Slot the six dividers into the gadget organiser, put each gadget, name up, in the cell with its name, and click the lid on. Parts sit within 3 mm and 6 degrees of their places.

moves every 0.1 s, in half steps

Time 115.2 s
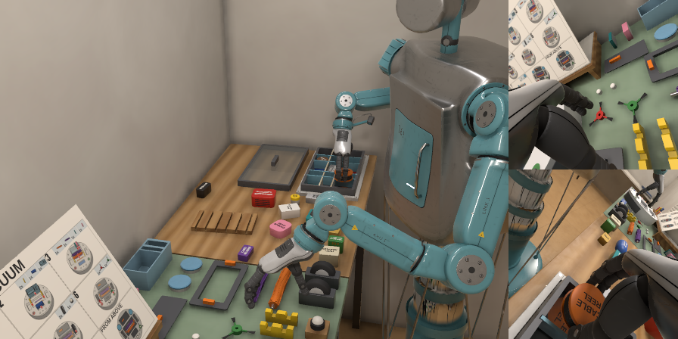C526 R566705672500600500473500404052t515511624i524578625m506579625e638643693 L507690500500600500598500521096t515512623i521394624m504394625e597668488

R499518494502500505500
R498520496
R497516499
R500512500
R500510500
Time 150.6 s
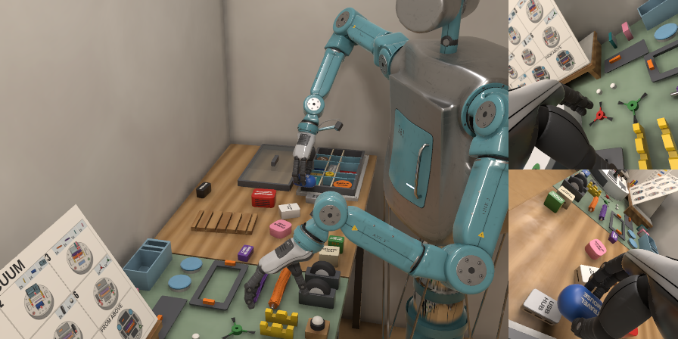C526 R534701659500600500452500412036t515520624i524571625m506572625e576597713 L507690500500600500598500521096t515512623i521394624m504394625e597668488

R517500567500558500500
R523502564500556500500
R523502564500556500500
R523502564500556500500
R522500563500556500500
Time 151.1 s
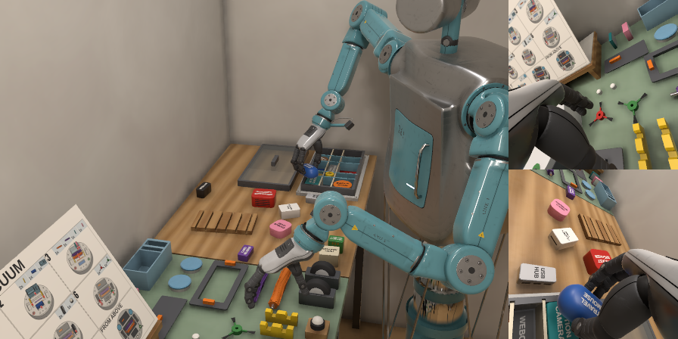C526 R539701678500600500412500453036t515520624i524571625m506572625e588592715 L507690500500600500598500521096t515512623i521394624m504394625e597668488

R524500562500556500500
R525500561502556499500
R525500561502556499500
R525500561500556500500e515488500
R525502561500554500500e518494501
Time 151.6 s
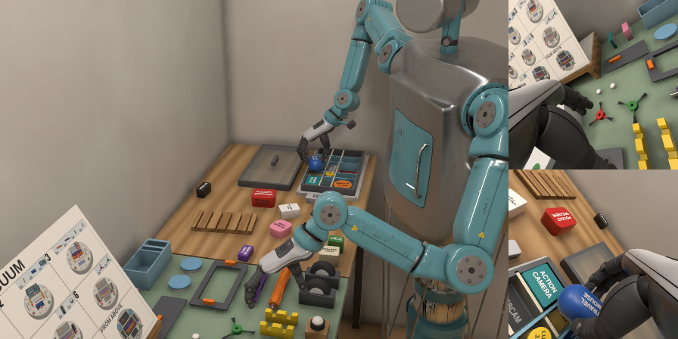C526 R545701695500600500400500503036t515520624i524571625m506572625e592588715 L507690500500600500598500521096t515512623i521394624m504394625e597668488

R526504558500550500500
R522512549500534500500
R516516535502514499500
R508512518
hold
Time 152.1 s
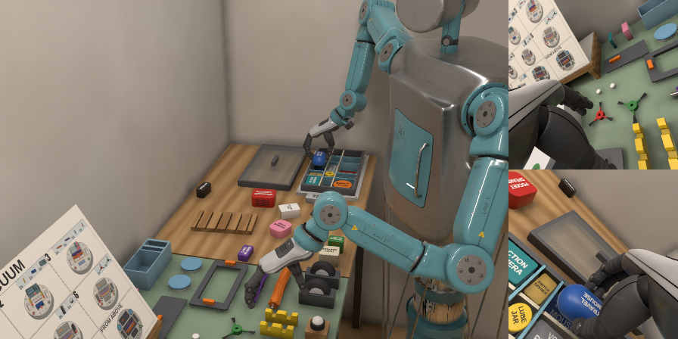C526 R550704706500600500404500528036t515520624i524571625m506572625e594589715 L507690500500600500598500521096t515512623i521394624m504394625e597668488

R500500500500500500500
hold
R500502500
R498508501500504500500
R498514501500506500500
R498518501
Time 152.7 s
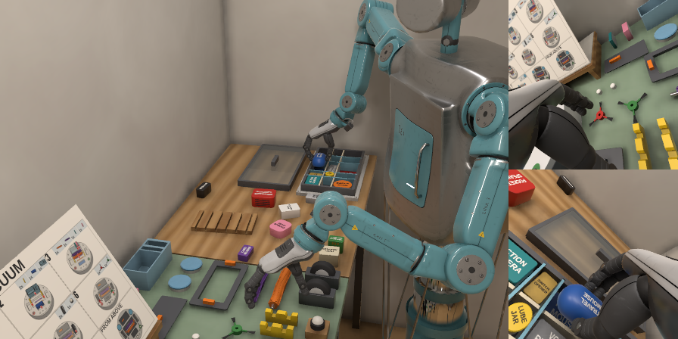C526 R550705706500600500405500530036t515520624i524571625m506572625e593590715 L507690500500600500598500521096t515512623i521394624m504394625e597668488

R499520503
R499518503
R498514501
hold
R500502500
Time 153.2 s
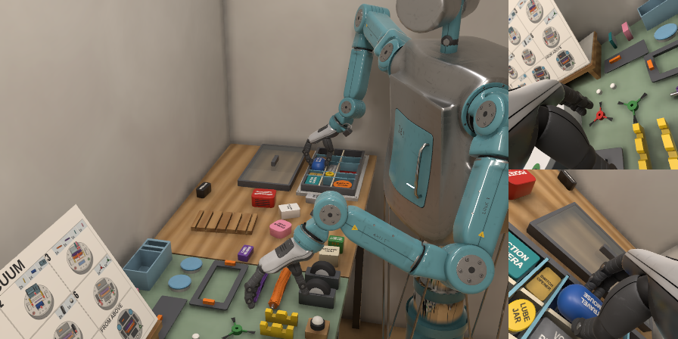C526 R550709706500600500405500530036t515520624i524571625m506572625e590594716 L507690500500600500598500521096t515512623i521394624m504394625e597668488

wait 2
Rt501505499i499497499m500497499
Rt500499500i500499500m500499500
Ri500501500m500501500
Rt500499500i500502500m500502500
Rt500499500i500503500m500503500
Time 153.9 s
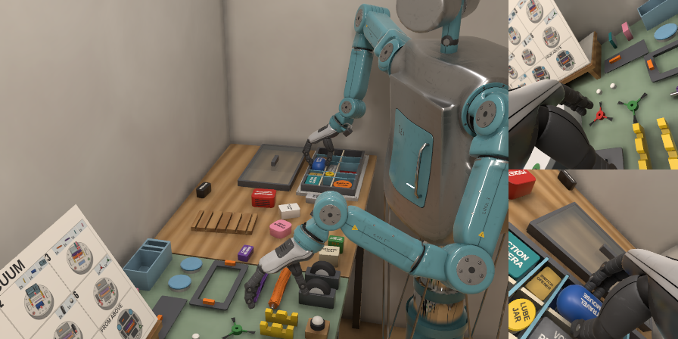C526 R550709706500600500405500530039t515518624i524572625m507572625e590594716 L507690500500600500598500521096t515512623i521394624m504394625e597668488

Rt500498500i500504500m500504500
Rt500492500i500510500m500510500
Rt500487500i500517500m500517500
Rt500484500i500519500m500523499
Rt500489500i500511500m500515499
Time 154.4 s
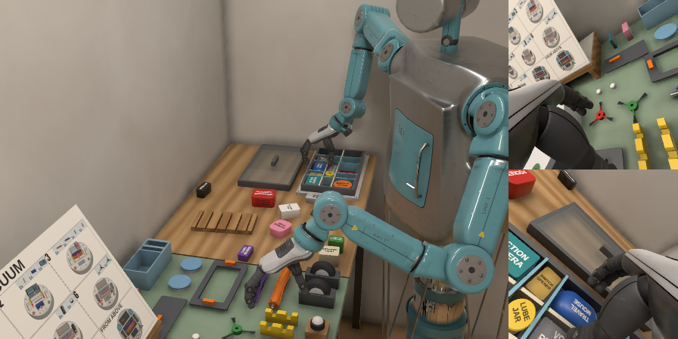C526 R550709706500600500405500530069t515506624i524590625m507591625e590594716 L507690500500600500598500521096t515512623i521394624m504394625e597668488

Rm500504500
Rm500497501
R497486497500496500500
R491462489500488500500
R479454477500474500500
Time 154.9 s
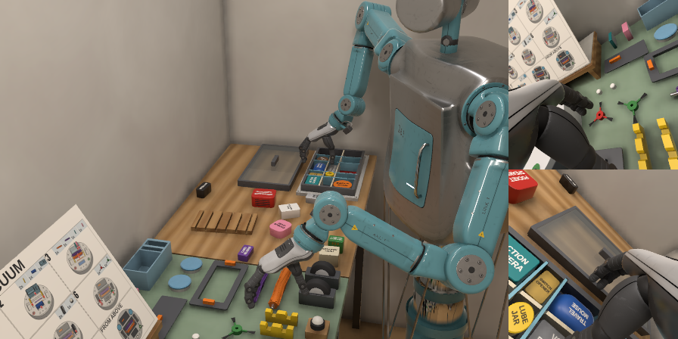C526 R549706705500600500404500527078t515500624i524594625m507594625e592591715 L507690500500600500598500521096t515512623i521394624m504394625e597668488

R463466462498460501500
R453482453500450500500
R448494449500444500500
R447498445500444500500
R447500445498446501500
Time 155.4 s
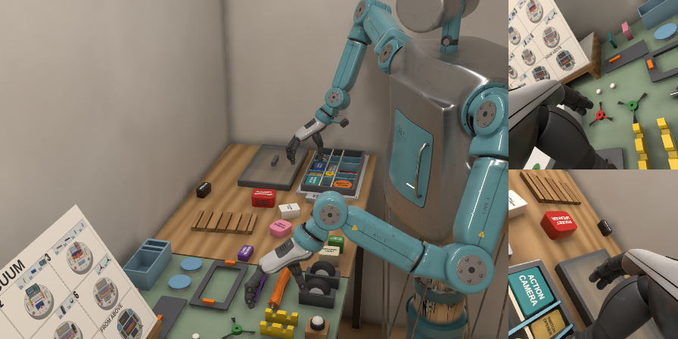C526 R538701695500600500401500487078t515500624i524594625m507594625e590590715 L507690500500600500598500521096t515512623i521394624m504394625e597668488

R448500444498446501500
R447500445500444500500
R447500445500444500500
R447500445500446500500
R447498445500446500500
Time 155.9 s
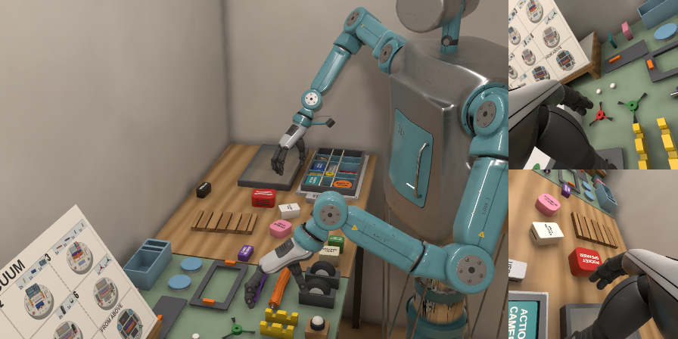C526 R523701679500600500423500437078t515500624i524594625m507594625e583599715 L507690500500600500598500521096t515512623i521394624m504394625e597668488

R448500444500444500500
R447500445500444500500
R447500445500446500500
R447500447500448500500
R451502450500450500500e448576468
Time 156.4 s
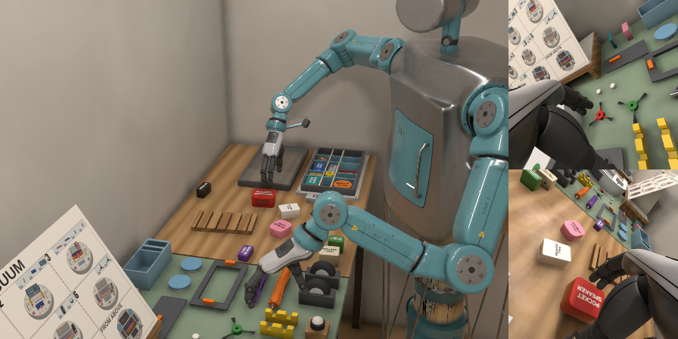C526 R509701665500600500463500407078t515500624i524594625m507594625e571616712 L507690500500600500598500521096t515512623i521394624m504394625e597668488

R459508457500460500500
R473522469500480500500
R483520481500494500500
R494512492
hold
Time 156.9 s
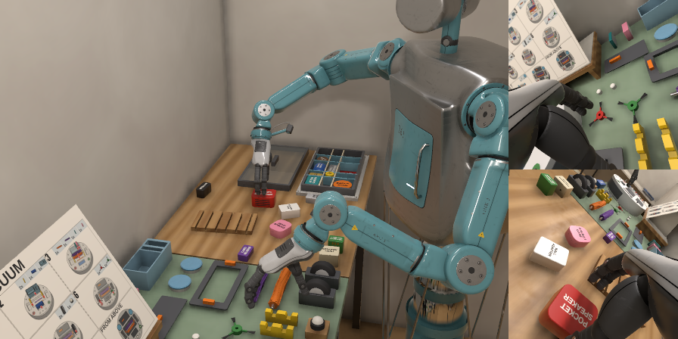C526 R502705657500600500481500402078t515500624i524594625m507594625e563628706 L507690500500600500598500521096t515512623i521394624m504394625e597668488

hold
hold
Re504510498
Re510520498
Re512526497
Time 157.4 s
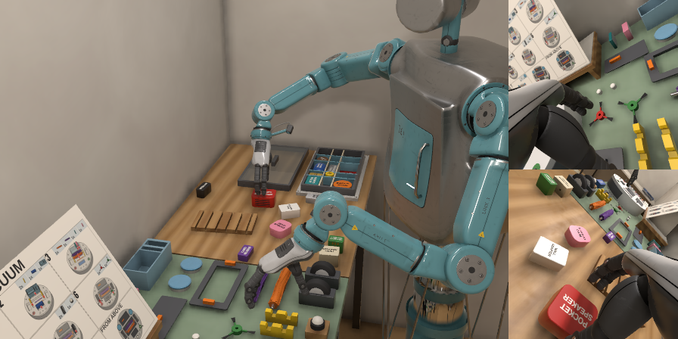C526 R502705657500600500481500402078t515500624i524594625m507594625e564630705 L507690500500600500598500521096t515512623i521394624m504394625e597668488

Re513528494
Re514532492
Re514534492
Re513536490
Re514538487
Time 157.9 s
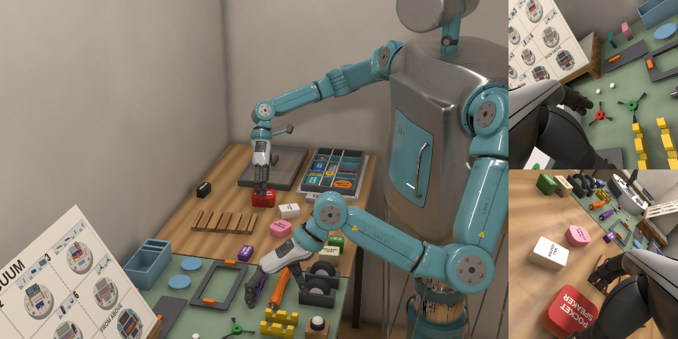C526 R502705657500600500481500402078t515500624i524594625m507594625e568638703 L507690500500600500598500521096t515512623i521394624m504394625e597668488

Re514542483
Re510536484
hold
hold
R498502501t500502500i500499500
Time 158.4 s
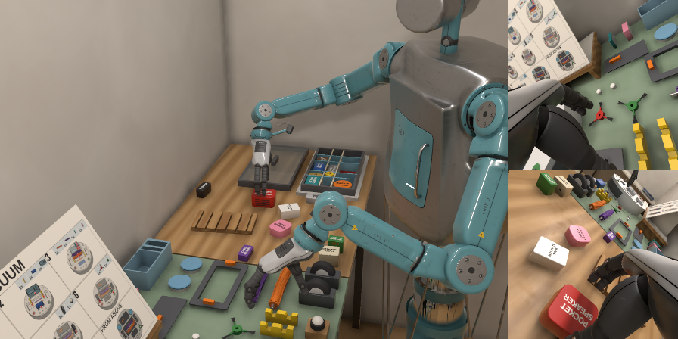C526 R502705657500600500481500402078t515500624i524594625m507594625e570645701 L507690500500600500598500521096t515512623i521394624m504394625e597668488

R498512501t500506500i500494500m500495500
R500524500500498500500
R500532500t500506500i500494500m500495500
R500532500t500506500i500494500m500495500
R499528498t500505500i500494500m500495500
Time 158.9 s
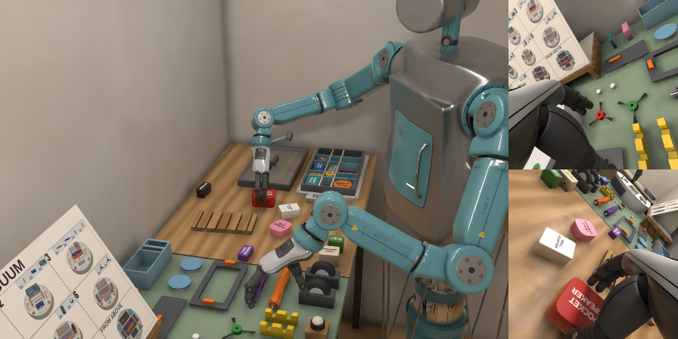C526 R502712657500600500482500402062t515509624i524585625m507586625e570648698 L507690500500600500598500521096t515512623i521394624m504394625e597668488

R500522500t500505500i500495500m500495500
R500512500t500505500i500495500m500495500
Rt500499500i500499500m500495500
Rt500499500m500498500
Rt500504500i499498500
Rt500510500i499496500m500498499
Rt501513499i499495500m500496499
hold
R500498500i500494500m500495499
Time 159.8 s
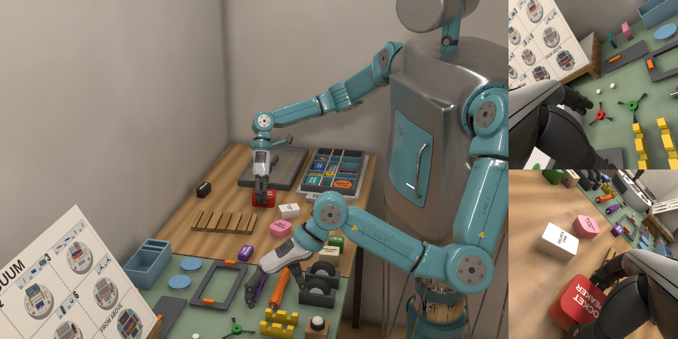C526 R502714657500600500482500402054t515512624i524582625m507582625e570649697 L507690500500600500598500521096t515512623i521394624m504394625e597668488

R500486500
R500468500t500510499
R503452501500498500500
R509446505500494500500
R530448517500478500500
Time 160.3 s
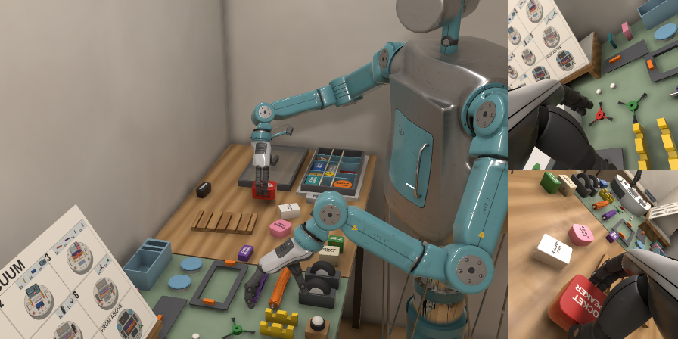C526 R503705658500600500484500401054t515512624i524581626m507582625e570645701 L507690500500600500598500521096t515512623i521394624m504394625e597668488

R557456534500460500500
R575472545500450500500
R584488550499448498500
R587496551499446498500
R587500551499448498500
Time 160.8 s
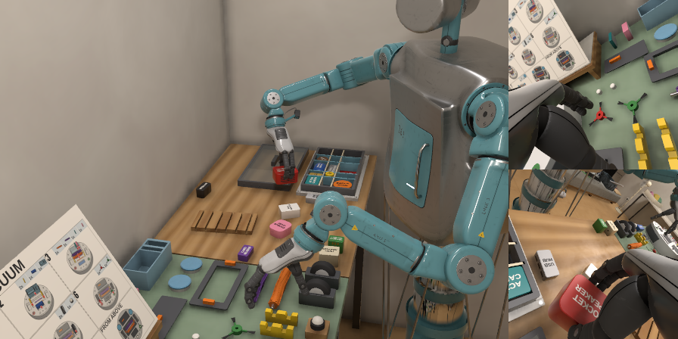C526 R522699669500600500526500403054t515512624i524581626m507582625e577632709 L507690500500600500598500521096t515512623i521394624m504394625e597668488

R583500548500450500500
R578500546500452500500
R580500545499450498500e530472513
R583500548501450497500e555516506
R587500553502448499500e570528504
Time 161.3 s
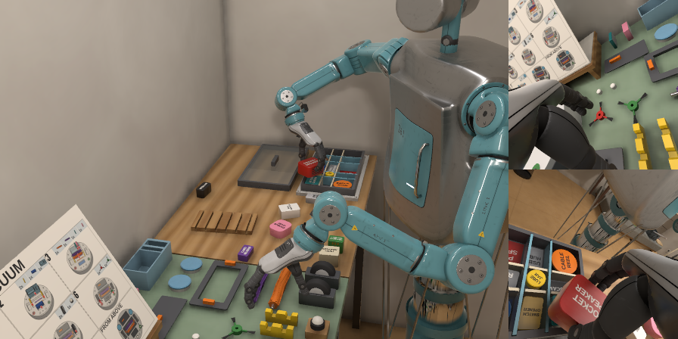C526 R543699681499600500566500425054t515512624i524581626m507582625e586623714 L507690500500600500598500521096t515512623i521394624m504394625e597668488

R588500554502448499500e569518502
R587500551501448497500
R587500551501448497500
R578502546502454499500
R566504538502462499500
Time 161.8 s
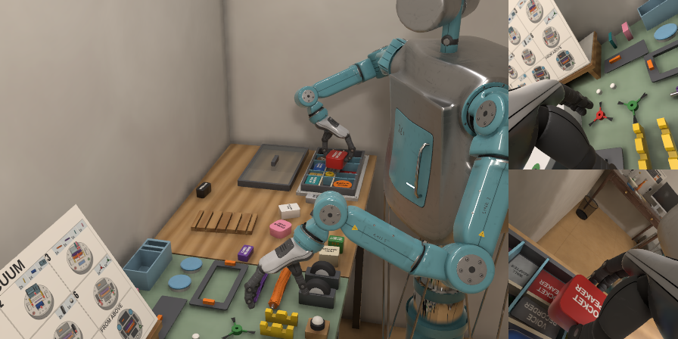C526 R565699694499600499592500462054t515512624i524581626m507582625e604626714 L507690500500600500598500521096t515512623i521394624m504394625e597668488

R551510530502476499500
R539516522502490499500
R521514512
R509506505
hold
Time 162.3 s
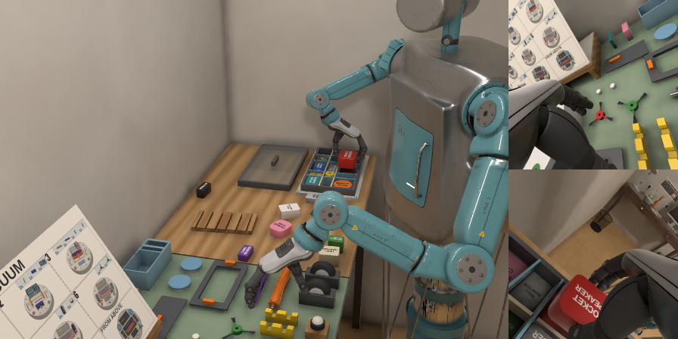C526 R574701699500600500596500472054t515512624i524581626m507582625e612626713 L507690500500600500598500521096t515512623i521394624m504394625e597668488

R500500500
hold
R500506500502500499500
R499512498504502498500
R499518498
R500522500
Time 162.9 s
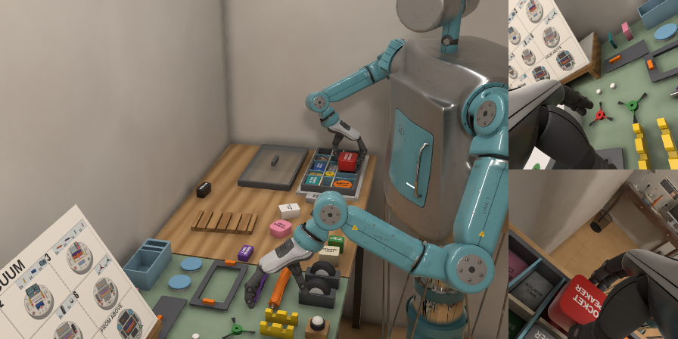C526 R574704699501600502596500471054t515512624i524581626m507582625e610627713 L507690500500600500598500521096t515512623i521394624m504394625e597668488

R502522499
R502520499
R500518500t502511499
R500514500
R500508500
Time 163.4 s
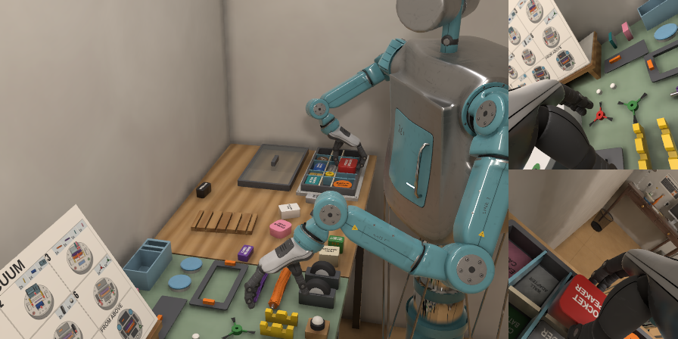C526 R574709699501600502596500471054t516512624i524582626m507582625e608628713 L507690500500600500598500521096t515512623i521394624m504394625e597668488

hold
R500502500
hold
Rt500510499m499496500
Rt500504500i500498500m500498500
Rt500499500i500501500m500501500
Rt500499500
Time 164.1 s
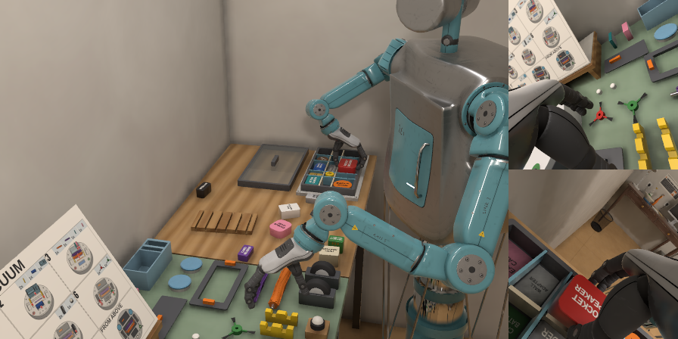C526 R574709699501600502596500471056t516511624i524582626m507582625e608628713 L507690500500600500598500521096t515512623i521394624m504394625e597668488

Rt500499500i500502500m500502500
Rt500498500i500503500m500503500
Rt500497500i500505500m500505500
Rt500491500i500511500m500512501
Ri500513499m500514500
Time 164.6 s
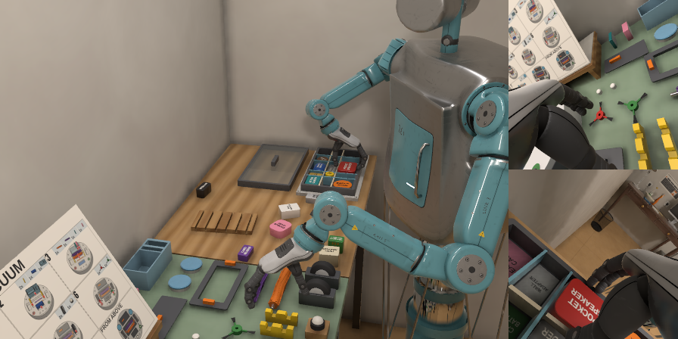C526 R574709699501600502596500471066t516506624i524588626m507587625e608628713 L507690500500600500598500521096t515512623i521394624m504394625e597668488

Ri500508499m500513500
Rt499497500i500501500m500504500
R496482495t499499500m500498500
R490460487m500496500
R477456469e483488506
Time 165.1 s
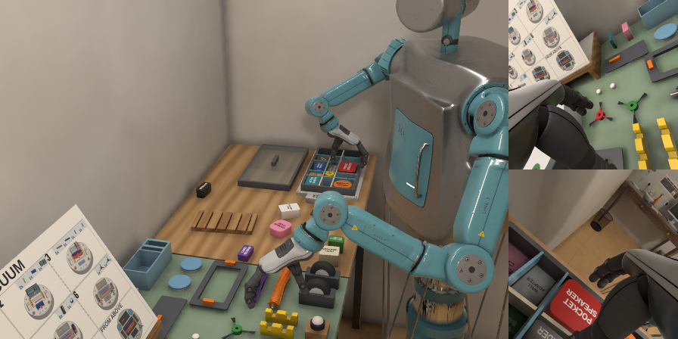C526 R573707698500600502596500471080t515500624i524594625m507596625e609627713 L507690500500600500598500521096t515512623i521394624m504394625e597668488

R463470447500502500500i500499500e456488509
R448484429e425492508
R439494418497502499500
R445498426
R457500443498504501500
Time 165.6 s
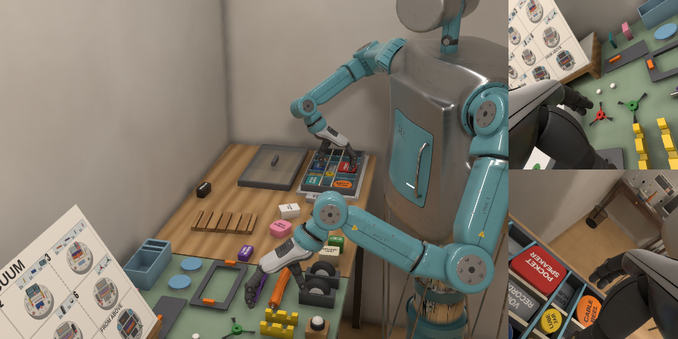C526 R560701680501600502595500470079t515500624i524593626m507594625e589623715 L507690500500600500598500521096t515512623i521394624m504394625e597668488

R464500455e452506491
R464500455
R456502441496502502500
R447504427498504501500
R448510429e459580453
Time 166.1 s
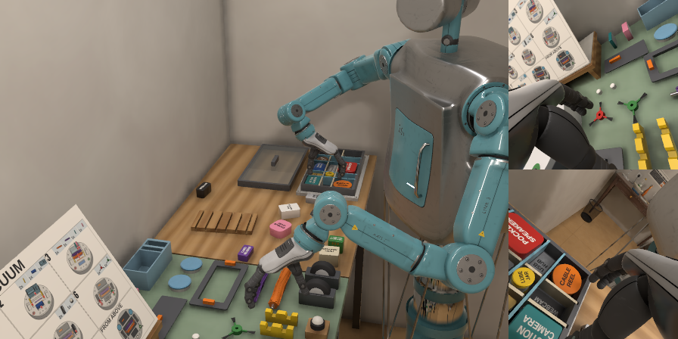C526 R549702666501600501595500467079t515500624i524593626m507594625e579636708 L507690500500600500598500521096t515512623i521394624m504394625e597668488

R456518441498502501500e454548462
R472530462e468528473
R487538482
R495530494
hold
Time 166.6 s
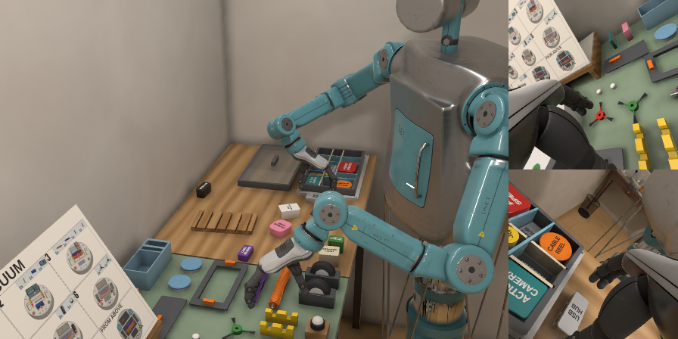C526 R543709656501600500594499467079t515500624i524593626m507594625e572646701 L507690500500600500598500521096t515512623i521394624m504394625e597668488

R500502500
hold
Rt500502500i500499500m500498500
R500508500t500505500i500496500m500495500
R500518500t500505500i500496500m500495500
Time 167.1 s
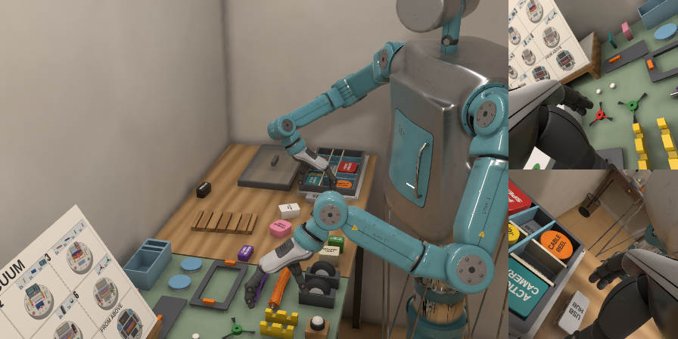C526 R542710656500600500594500467075t515502624i524592626m507592625e573646701 L507690500500600500598500521096t515512623i521394624m504394625e597668488

R500526500t500505500i500496500m500495500
R500526500t500505500i500495500m500495500
R501524502t500505500m500495500
R500518500t500504500i500495500m500495500
R500512500t500504500i500495500m500495500
